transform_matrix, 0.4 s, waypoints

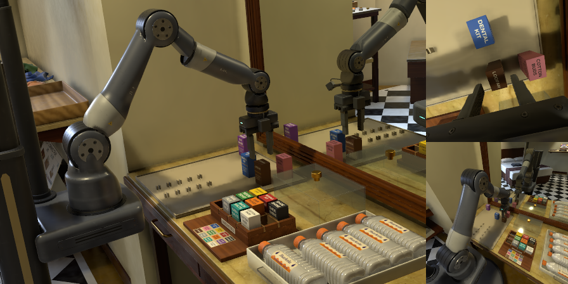R 572 -54 109, 0 0 -100, 100 -7 0, 51. Base. Camera -308 -1479 700, 43 85 -31, 87 -48 -10
matrix: 0.071 0.997 0.001 0.572 0.997 -0.071 0.000 -0.054 0.000 0.001 -1.000 0.109; gripper: 0.051
base: 0.000 0.000 0.000

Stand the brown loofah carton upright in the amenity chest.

matrix: 0.071 0.997 0.002 0.571 0.997 -0.071 -0.001 -0.055 -0.001 0.002 -1.000 0.076
